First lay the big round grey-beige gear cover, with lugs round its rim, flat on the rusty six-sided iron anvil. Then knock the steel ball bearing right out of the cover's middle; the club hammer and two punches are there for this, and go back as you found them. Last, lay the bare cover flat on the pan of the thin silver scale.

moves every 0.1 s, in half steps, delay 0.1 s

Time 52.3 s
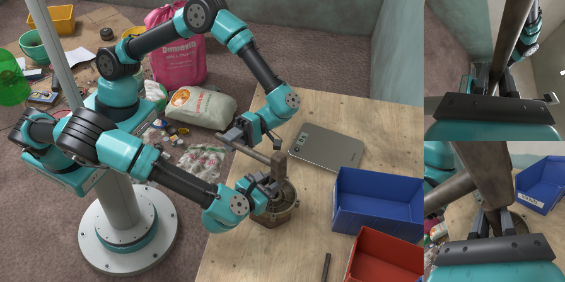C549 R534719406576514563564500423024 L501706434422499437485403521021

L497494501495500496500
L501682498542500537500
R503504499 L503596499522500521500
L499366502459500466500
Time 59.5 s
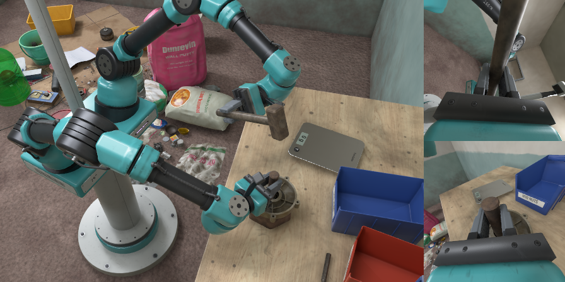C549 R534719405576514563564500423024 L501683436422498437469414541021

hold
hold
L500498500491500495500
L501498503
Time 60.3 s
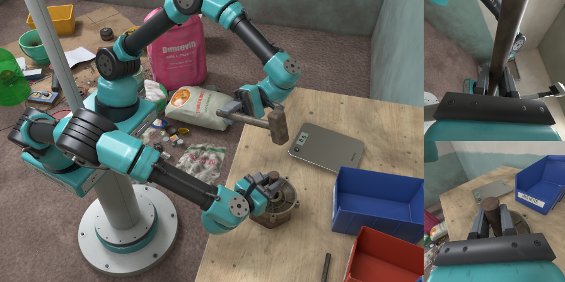C549 R534719405576514563564500423024 L501691438422498437476409533021

L500568500513502511500
L500348500458500463500
L497360501473500475500
L497560501520500516500
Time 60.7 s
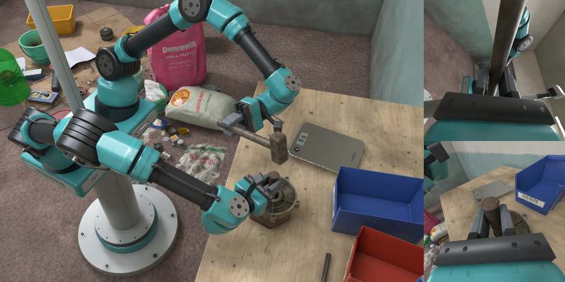C549 R534720405576513563564500423024 L501692438422498437475410535021

L503684499547500541500
L500520500502500505500
L499328502456500463500
L497392501481500482500
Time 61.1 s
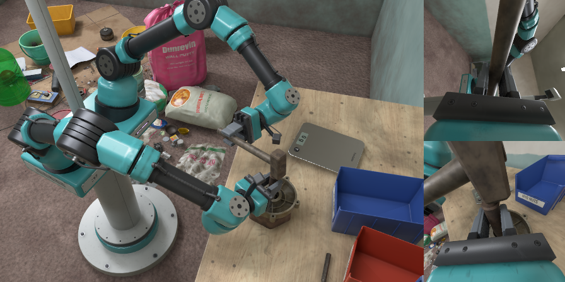C549 R534720405576513563564500423024 L501703438422497437482406528022

L497606501530500524500
L501676496544500537500
L499476502491500495500
L499320502459500461500
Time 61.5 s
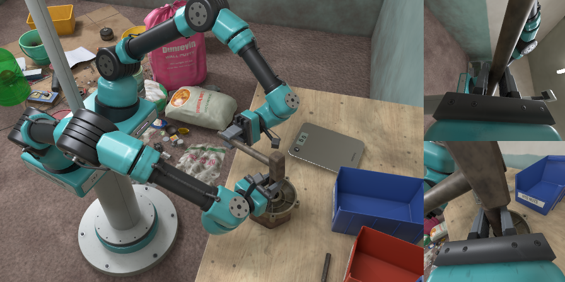C549 R534720405576513563564500423024 L501711438422496437487403522022

L497426501486500486500
L498652499539500532500
L503650499537500533500
L499428502478500483500
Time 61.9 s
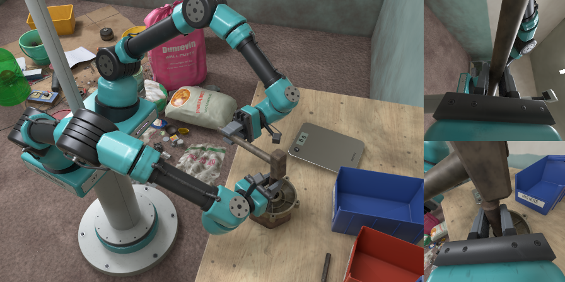C549 R534720405576513563564500423024 L501712438422497437489402519024

L499326502463498467500
L497472501497498497500
L501676498546500538500
L501618498529500526500
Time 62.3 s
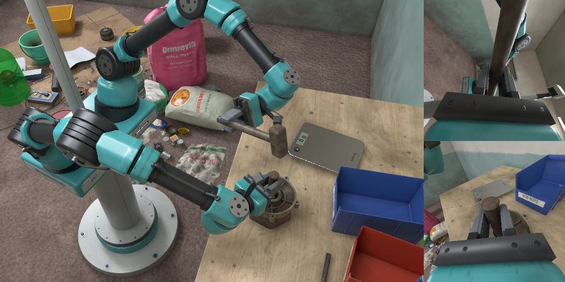C549 R534720405576513563564500423024 L501702438422498437482405526021

L499382502467500473500
L499340502463500467500
L499516502505500504500
L501688498547500541500
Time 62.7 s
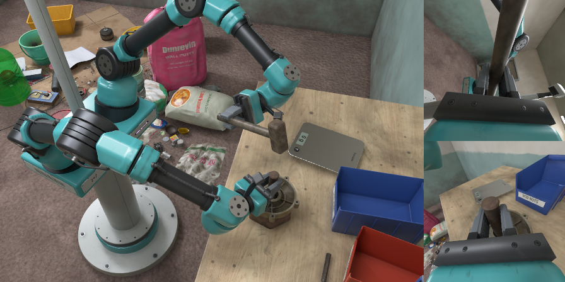C549 R534720405576514563564500423024 L501692438422498437475409534021

L500574500515500516500
R499504502499500502500 L499346502457500465500
R497502501 L497362501469500474500
L497562501516500514500
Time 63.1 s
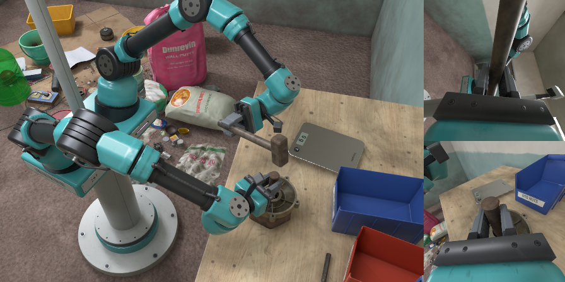C549 R534720405576514563564500423024 L501692438422498437476409534021

L503690497547500539500
R503502499 L500526500504500506500
R500502500 L499328502456500463500
L497392501479500482500
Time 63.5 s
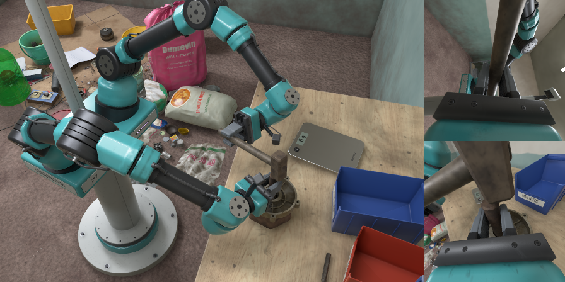C549 R534720405576514563564501423024 L501703438422497437482406528022

L497610501530500524500
L503676499544500537500
L499478502491500495500
L499322502458498463500
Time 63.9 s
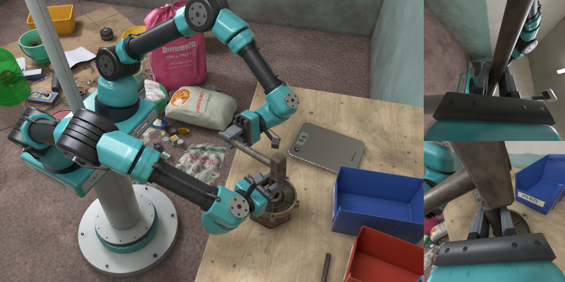C549 R534720405576513563564500423024 L501711438422496438487403522022

L497426501488498487500
L499652497541500532500
L501654496539502534500
L499428502473500480500
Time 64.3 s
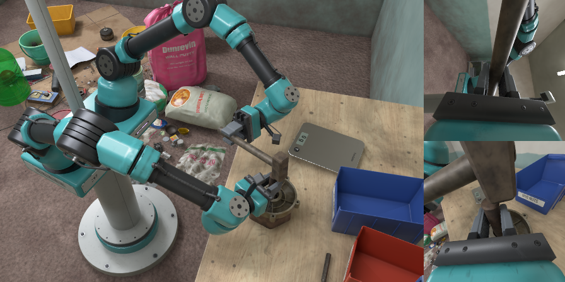C549 R534720405576513563564501423024 L501712438422496437489402519024

R500502500 L499326502463498467500
L499472502487500489500
L501678498541502534500
L501616498528500527500
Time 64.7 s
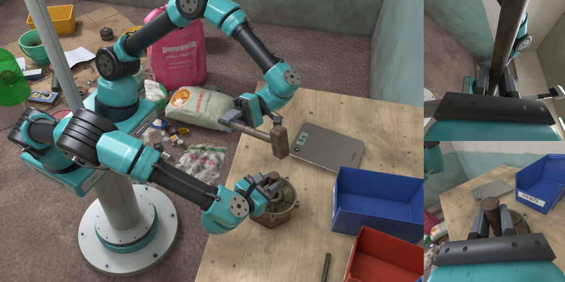C549 R534720405576514563564500423024 L501702438422499437482405525021

L497386501462500471500
L497340503456500464500
L499518502501500503500
L503690499546500538500
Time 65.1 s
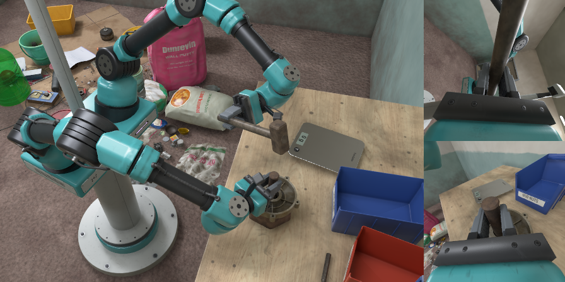C549 R534720405576514563564500423024 L500692438422498437476409534021

L500576500516500514500
R498502499 L499346502457500465500
L499298502451500459500
R500502500 L499380504467500475500
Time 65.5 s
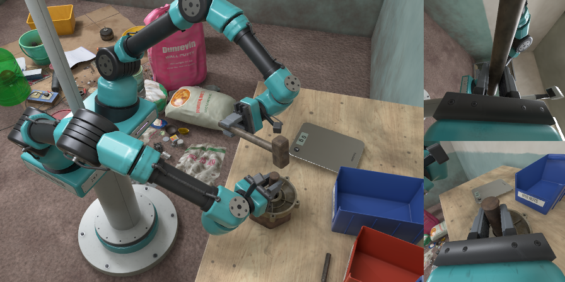C549 R534720405576514563564501423024 L501691438422498437475409534021

L500476500
hold
hold
L497498508494500493500
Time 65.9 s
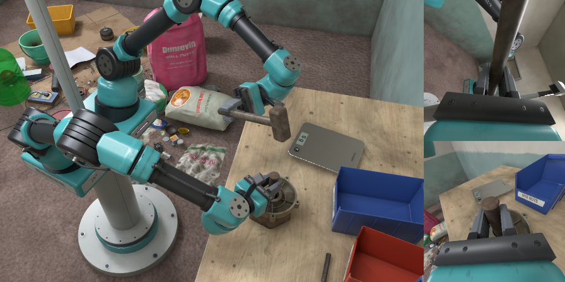C549 R534720405576514563564500423024 L500684438422497438472412539021

L493518512501500498500
L497614509527500520500
L499720502554500544500
L500648500534500530500
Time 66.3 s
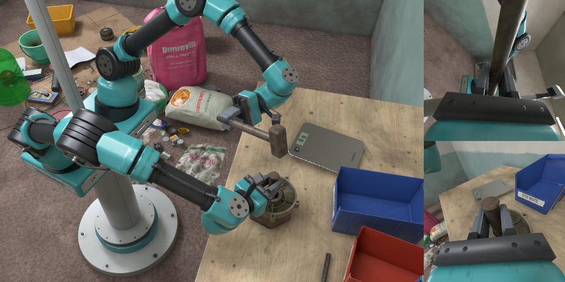C549 R534720405576514563564501423024 L500701440422499437483404523021

L497428501472500479500
L499314502461500466500
L499448502494500493500
L501658498544500536500
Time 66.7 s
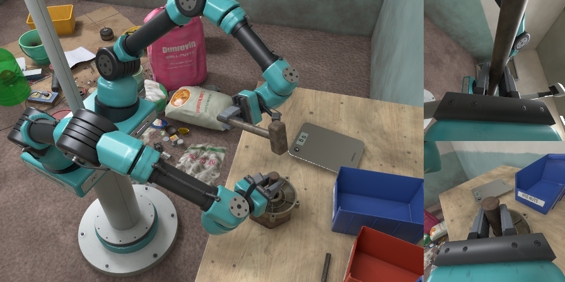C549 R534720405576514563564500423024 L500690440422498437474410535021

L501646498537500533500
L497430501478500483500
L499316502464500465500
L499446502492500493500
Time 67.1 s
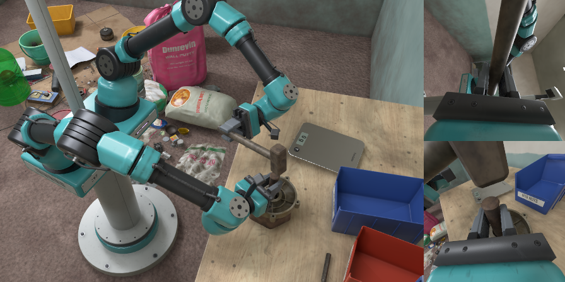C549 R534720405576514563564500423024 L500699440422498437479407529021

L500658500541500534500
L501648498537500533500
L497430501478500483500
L499318502463498467500
